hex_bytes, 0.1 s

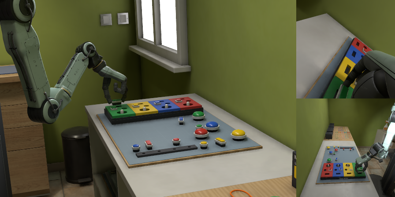R -165 487 2023, 0 100 -1, 97 0 26, 25, tips 19 25 149, 20 83 150, 8 54 76, -13 51 67. Base. Camera 572, -1 24 97, 100 5 0

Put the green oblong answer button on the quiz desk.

80280181D800802815EA2800800800800800800800800800800800800800800800
